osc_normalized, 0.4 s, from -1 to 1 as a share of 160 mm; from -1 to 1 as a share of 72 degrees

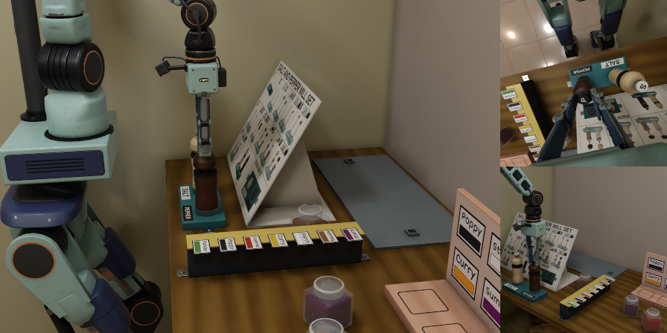R 302 -76 184, -1 -1 -100, -4 100 -1, 33. Base. Camera 235 -1287 599, 13 92 -36, 99 -14 -1

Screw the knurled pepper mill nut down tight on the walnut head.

[-0.001, -0.001, 0.195, 0.000, 0.003, 0.001, 0.13, 0.000, 0.000, 0.000]
